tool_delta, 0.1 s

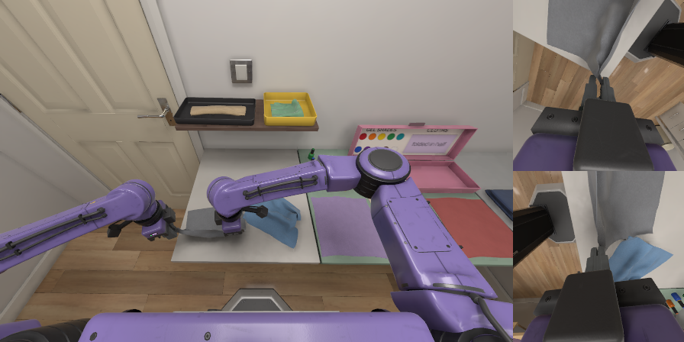R -70 553 217, 0 100 1, -14 0 99, 1. L -276 554 205, 6 100 0, 33 -2 -94, 11. Base. Head 0 50. Camera 681, 0 77 64, 100 0 0

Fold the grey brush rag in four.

R493528509500500521499 L504483509502496508497 B500500500
